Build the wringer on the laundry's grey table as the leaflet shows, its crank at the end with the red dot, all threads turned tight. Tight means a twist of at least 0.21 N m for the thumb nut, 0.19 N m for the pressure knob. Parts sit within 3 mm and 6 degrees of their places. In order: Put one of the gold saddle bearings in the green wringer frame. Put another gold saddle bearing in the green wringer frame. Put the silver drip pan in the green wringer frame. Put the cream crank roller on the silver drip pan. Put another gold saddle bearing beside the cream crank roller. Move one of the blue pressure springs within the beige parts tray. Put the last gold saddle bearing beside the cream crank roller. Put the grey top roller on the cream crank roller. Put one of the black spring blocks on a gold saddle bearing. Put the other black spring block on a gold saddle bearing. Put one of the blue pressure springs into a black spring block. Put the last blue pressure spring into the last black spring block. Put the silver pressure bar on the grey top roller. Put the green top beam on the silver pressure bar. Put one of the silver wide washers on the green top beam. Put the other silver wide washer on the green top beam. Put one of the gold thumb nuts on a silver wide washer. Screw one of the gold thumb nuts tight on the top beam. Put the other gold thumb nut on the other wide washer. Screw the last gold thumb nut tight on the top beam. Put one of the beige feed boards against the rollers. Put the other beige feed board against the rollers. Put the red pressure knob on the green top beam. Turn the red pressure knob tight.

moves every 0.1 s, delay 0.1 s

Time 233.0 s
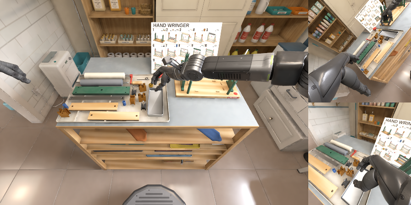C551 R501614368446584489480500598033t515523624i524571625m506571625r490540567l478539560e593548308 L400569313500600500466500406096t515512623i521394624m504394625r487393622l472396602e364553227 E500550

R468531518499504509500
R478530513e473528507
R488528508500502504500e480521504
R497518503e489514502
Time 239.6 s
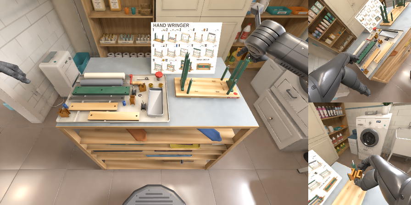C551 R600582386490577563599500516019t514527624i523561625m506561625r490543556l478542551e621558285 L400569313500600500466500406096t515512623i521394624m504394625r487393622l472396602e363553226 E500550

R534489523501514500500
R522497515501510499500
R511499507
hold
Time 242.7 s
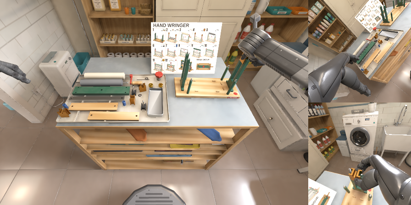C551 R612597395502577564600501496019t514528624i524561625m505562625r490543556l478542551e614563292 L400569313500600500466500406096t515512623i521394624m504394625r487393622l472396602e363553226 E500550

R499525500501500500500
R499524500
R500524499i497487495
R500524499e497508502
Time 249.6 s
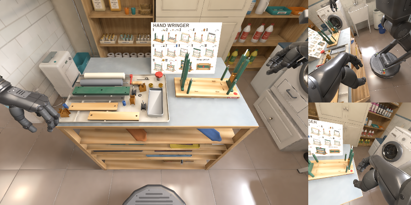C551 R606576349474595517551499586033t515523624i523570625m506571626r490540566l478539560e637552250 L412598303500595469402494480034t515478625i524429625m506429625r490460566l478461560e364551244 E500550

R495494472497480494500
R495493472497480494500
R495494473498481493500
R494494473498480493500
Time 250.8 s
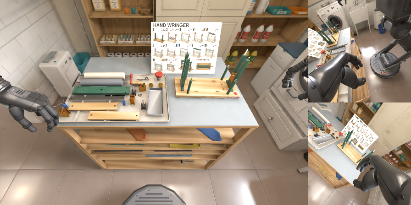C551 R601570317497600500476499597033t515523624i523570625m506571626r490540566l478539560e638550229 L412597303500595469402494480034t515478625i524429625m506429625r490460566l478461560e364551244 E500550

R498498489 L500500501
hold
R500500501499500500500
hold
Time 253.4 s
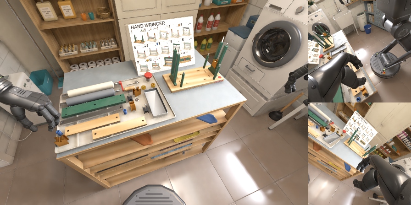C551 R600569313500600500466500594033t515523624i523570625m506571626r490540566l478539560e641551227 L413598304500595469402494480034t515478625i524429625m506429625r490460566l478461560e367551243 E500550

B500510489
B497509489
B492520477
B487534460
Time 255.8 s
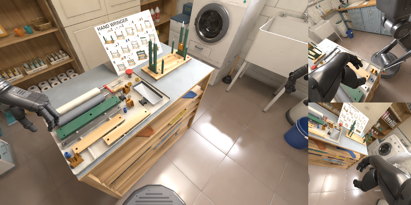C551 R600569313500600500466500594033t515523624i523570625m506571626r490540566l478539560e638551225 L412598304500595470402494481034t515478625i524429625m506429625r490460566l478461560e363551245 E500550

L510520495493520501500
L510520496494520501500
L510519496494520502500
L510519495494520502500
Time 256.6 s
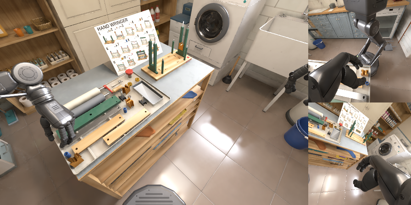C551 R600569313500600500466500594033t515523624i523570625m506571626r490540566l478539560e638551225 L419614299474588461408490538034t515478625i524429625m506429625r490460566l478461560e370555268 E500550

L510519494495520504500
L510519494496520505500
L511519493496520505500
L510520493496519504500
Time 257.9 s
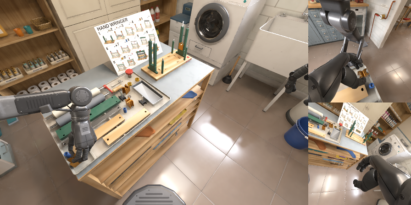C551 R600569313500600500466500594033t515523624i523570625m506571626r490540566l478539560e638551225 L425631294449581470435487575034t515478625i524429625m506429625r490460566l478461560e381563285 E500550

L499499500
hold
hold
L499500500
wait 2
L499507500
L499515499
L499519499
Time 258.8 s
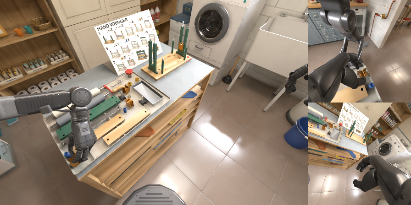C551 R600569313500600500466500594033t515523624i523570625m506571626r490540566l478539560e638551225 L425633294449581470435487575034t515478625i524429625m506429625r490460566l478461560e381563285 E500550

L500517499500500499500e504505503
L500515500
L500514500
L499510500
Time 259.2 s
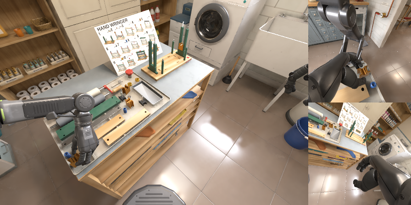C551 R600570313500600500466500594033t515523624i523570625m506571626r490540566l478539560e638551225 L425640294450581470435488575034t515478625i524429625m506429625r490460566l478461560e383566286 E500550

hold
hold
hold
Lt500496500i500503500m500503500
Lt500494500i500505500m500505500
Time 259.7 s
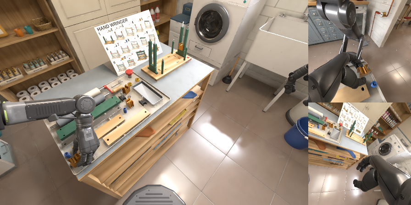C551 R600570313500600500466500594033t515523624i523570625m506571626r490540566l478539560e638551225 L425642294450581470435487575034t515478625i524429625m506429625r490460566l478461560e383567286 E500550

Lt500494500i500505500
Lt500494500i500505500m500505500
Lt500495500i500503500m500505500
Lt500496498m500502499
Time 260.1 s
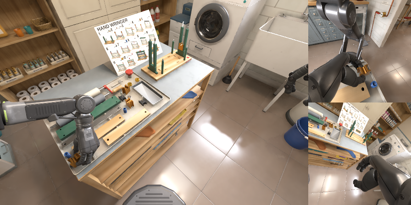C551 R600570313500600500466500594033t515523624i523570625m506571626r490540566l478539560e638551225 L425642294450581470435487575023t515472625i524434626m506434626r490460566l478461560e383567286 E500550

Lt501485495i499507498m500506497r500500498l500500498
Lt502475491i498512496m499511495r500500497l501500497
Lt503473489i498514495m499513494
Lt503473490m499514495r500500497l501499497
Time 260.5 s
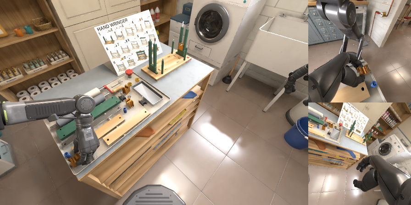C551 R600570313500600500466500594033t515523624i523570625m506571626r490540566l478539560e638551225 L425642294450581470435487575020t515470624i524435625m506434625r490460564l479461558e383567286 E500550

Li498514496r500500497
Li498514495l501500498
Lr500500497l500500498
hold
L500491501500499500500t504473490r500499497l500500498
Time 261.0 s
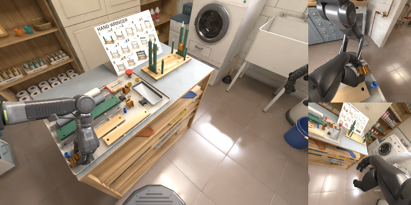C551 R600570313500600500466500594033t515523624i523570625m506571626r490540566l478539560e638551225 L425642294450581470435488575019t515470624i524435625m506435625r490460561l479460555e383567286 E500550

L501476503500498500500
L504468508500493500500r500499498l500499498
L507472514500486500500
L510481519500481500500
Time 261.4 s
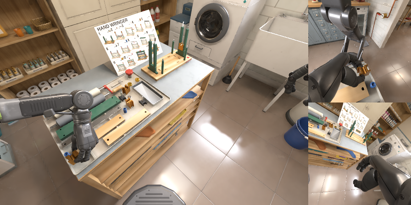C551 R600570313500600500466500594033t515523624i523570625m506571626r490540566l478539560e638551225 L426635295451581468432488572019t515470624i524435625m506435625r490459558l479460553e382564285 E500550

L511486521500479500500m500513494r499499499l500499499
L511488522499479500500e502495504
L510489521499479500500
L511489521500479501500r500499499
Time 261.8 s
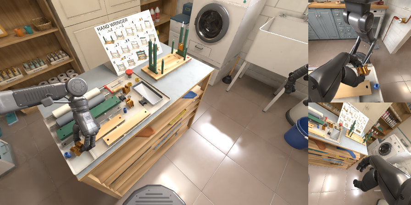C551 R600570313500600500466500594033t515523624i523570625m506571626r490540566l478539560e638551225 L430629302462581456415488551019t515470624i524435625m506435625r490458557l478458551e382562286 E500550

L511489520500479500500
L511489520500479500500
L510489519500479500500
L510489519500479500500
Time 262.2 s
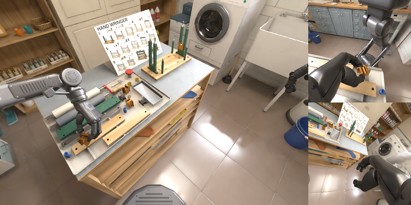C551 R600569313500600500466500594033t515523624i523570625m506571626r490540566l478539560e638551225 L435625310476581446404488525019t515470624i524435625m507435625r490457556l478458551e382561286 E500550

L510489520500479500500
L510489520500479500500e497493497
L510489519501479500500
L510489519500479500500
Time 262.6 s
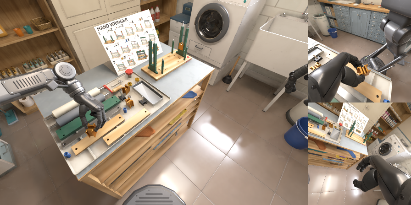C551 R600569313500600500466500594033t515523624i523570625m506571626r490540566l478539560e638551225 L440621318491581442401487497019t515470624i524435625m507435625r490457556l478458551e381560285 E500550

L510489519500479500500
L510489519500479500500
L510489519501479500500
L511489518500479500500
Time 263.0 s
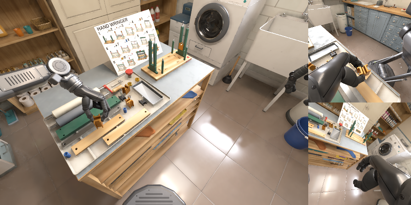C551 R600569313500600500466500594033t515523624i523570625m506571626r490540566l478539560e638551225 L445617325508581442406487469019t515470624i524435625m507435625r490457556l478458551e380559284 E500550

L511488518500479500500
L511488518500479499500
L510488519501479500500e496492495
L510489519500478500500e496491495
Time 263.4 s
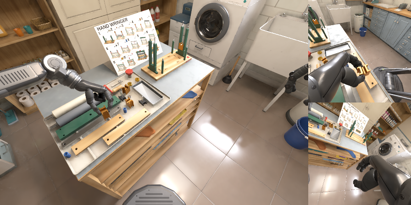C551 R600569313500600500466500594033t515523624i523570625m506571626r490540566l478539560e638551225 L450613333524581446418487444019t515470624i524435625m507435625r490457556l478458551e378557282 E500550

L510489518500479500500e498490498
L511490517500479500500
L511488518501479500500
L511489517500479500500
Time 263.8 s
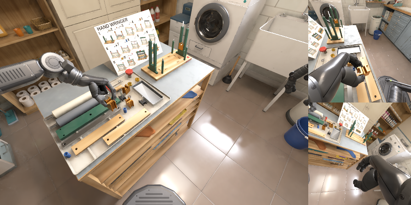C551 R600569313500600500466500594033t515523624i523570625m506571626r490540566l478539560e638551225 L456609341540581457440487421019t515470624i524435625m507435625r490457556l478458551e377553281 E500550

L510488518500479500500
L511489517500479500500
L512488517500479500500
L512488517500478499500e506481506
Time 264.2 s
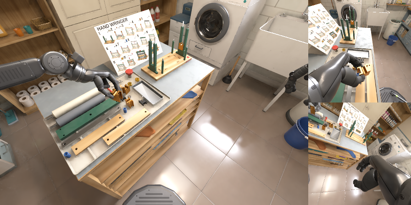C551 R600569313500600500466500594033t515523624i523570625m506571626r490540566l478539560e638551225 L460605349550581470465487407019t515470624i524435625m507435625r490457556l478458551e378549282 E500550

L512488517500478499500e508478508
L511489517500479500500
L512489517500479500500
L512489518500478500500
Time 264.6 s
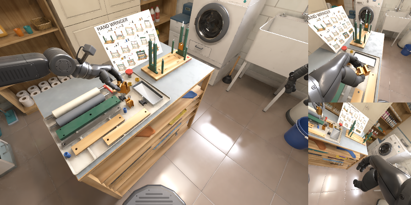C551 R600569313500600500466500594033t515523624i523570625m506571626r490540566l478539560e638551225 L465601355556581483489487401019t515470624i524435625m507435625r490457556l478458551e381542284 E500550

L512488517500478500500
L512488517500478500500
L512488517500479500500
L512489517500479500500
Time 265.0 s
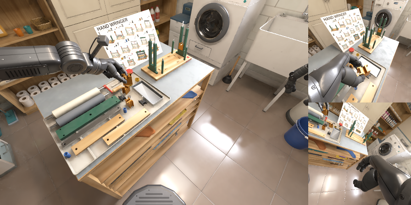C551 R600569313500600500466500594033t515523624i523570625m506571626r490540566l478539560e638551225 L470597363558581500518487402019t515470624i524435625m507435625r490457556l478458551e386538289 E500550

L512489518500478500500
L510491514500482499500
L505494507
L500498501500497500500
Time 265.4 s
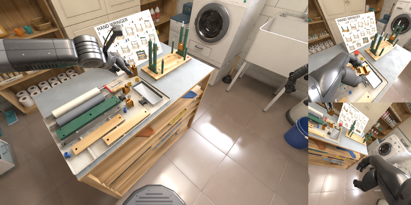C551 R599570313500600500466500594033t515523624i523570625m506571626r490540566l478539560e638551225 L475593370556581516543487411019t515470624i524435625m507435625r490457556l478458551e394536296 E500550

Le501496500
L498498499
hold
hold
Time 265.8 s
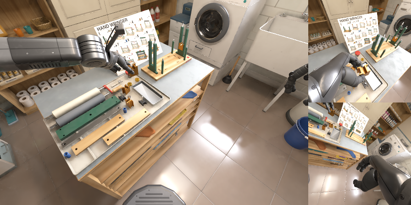C551 R599570313500600500466500594033t515523624i523570625m506571626r490540566l478539560e638551225 L475593371556581517546487412019t515470624i524435625m507435625r490457556l478458551e395535297 E500550

B502495504
B507486512
B513475521
Lt505474490 B518465528
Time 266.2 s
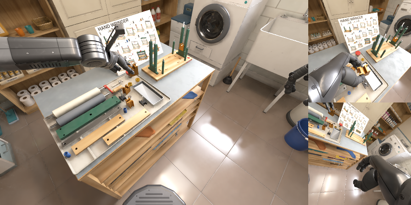C551 R600569313500600500466500594033t515523624i523570625m506571626r490540566l478539560e639551226 L475593371556581517546487412019t515470624i524435625m507435625r490457556l478458551e397535298 E500550

B522457535
B526450542
B529445546
B531441549
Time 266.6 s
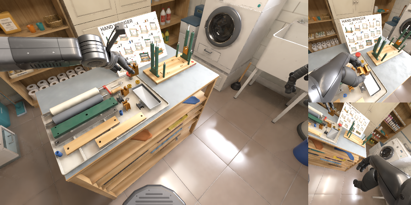C551 R600570313500600500466500594033t515523624i523570625m506571626r490540566l478539560e638551225 L475593371556581517546487412019t516470624i524435625m507436625r490457556l478458551e395535298 E500550

B532440551
B532441550
B530443548
B528446545
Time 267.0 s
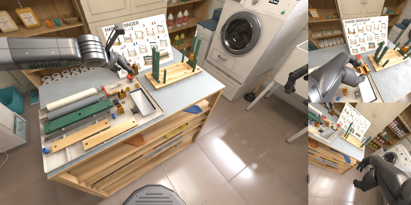C551 R599570313500600500466500594033t515523624i523570625m506571626r490540566l478539560e637551225 L475593371556581517546487412019t516470624i524435625m507436625r490457556l478458551e394535297 E500550

B525452540
Lt502474490 B521460533
B516469526
B510479518
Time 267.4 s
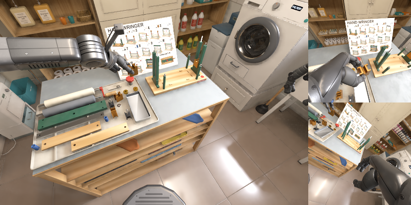C551 R599570313500600500466500594033t515523624i523570625m506571626r490540566l478539560e636551225 L474593370556581517546487412019t516470624i524435625m507435625r490457556l478458551e393535296 E500550

B505489509
B502494505
B500490507
B501480515
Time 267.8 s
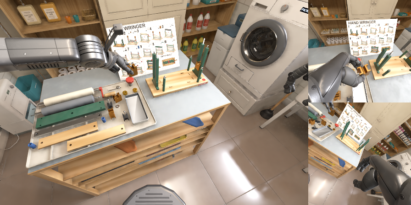C551 R599570312500600500466500594033t515523624i523570625m506571626r490540566l478539560e637551225 L474593370556581517546487412019t516470624i524435625m507435625r490457556l478458551e393535296 E500550

B502470522
B504461529
B504453535
B505446540
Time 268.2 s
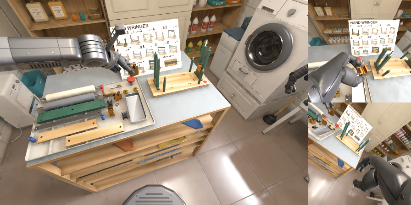C551 R600569313500600500466500594033t515523624i523570625m506571626r490540566l478539560e639551225 L476593371556581517546487412019t516470624i524435625m507435625r490457556l478458551e397535298 E500550

B505443543
B506439545
B506438546
B506439546
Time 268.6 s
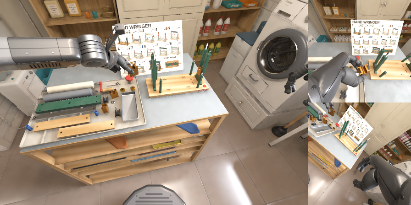C551 R600570313500600500466500594033t515523624i523570625m506571626r490540566l478539560e641551228 L475593371556581517546487412019t516470624i524435625m507435625r490457556l478458551e397535296 E500550

B506441545
B505445541
B504450537
B504456533
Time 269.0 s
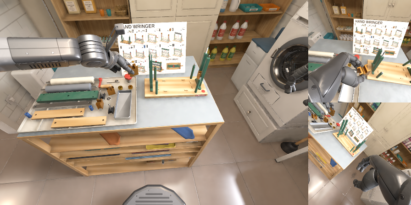C551 R599570313500600500466500594033t515523624i523570625m506571626r490540566l478539560e639551227 L474593370556581517546487412019t516470624i524435625m507435625r490457556l478458551e395535296 E500550

B503465527
B502474519
B501484512
hold
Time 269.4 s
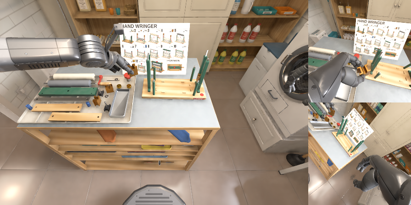C551 R599570313500600500466500594033t515523624i523570625m506571626r490540566l478539560e636551225 L474593370556581517546487412019t516470624i524435625m507435625r490457556l478458551e393535296 E500550

hold
hold
hold
hold
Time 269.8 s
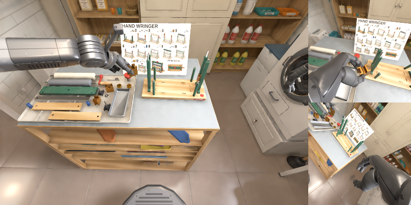C551 R599569313500600500466500594033t515523624i523570625m506571626r490540566l478539560e638551225 L474593370556581517546487412019t516470624i524435625m507435625r490457556l478458551e395535297 E500550

hold
hold
hold
hold
